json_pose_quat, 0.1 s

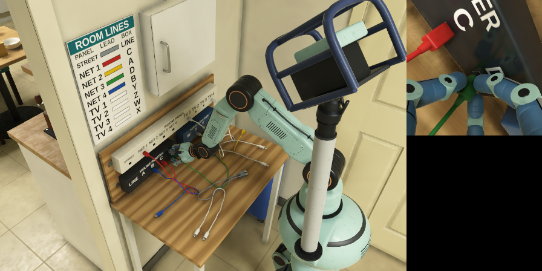R 643 48 75, 79 1 -61, 30 -88 38, 12, tips 0 -18 146, 8 4 146, -13 9 146. Base. Camera -186 913 1200, 46 -61 -64, -80 -60 -1
{"arm": {"position": [0.643, 0.048, 0.075], "rotation": [0.106, 0.868, 0.225, 0.429], "gripper": 0.012, "thumb": [0.000, -0.018, 0.146], "index": [0.008, 0.004, 0.146], "middle": [-0.013, 0.009, 0.146]}, "base": [0.000, 0.000, 0.000]}

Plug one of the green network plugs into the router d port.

{"arm": {"position": [0.633, 0.048, 0.073], "rotation": [0.121, 0.849, 0.223, 0.464], "gripper": 0.016, "thumb": [0.000, -0.020, 0.146], "middle": [-0.016, 0.010, 0.146]}}
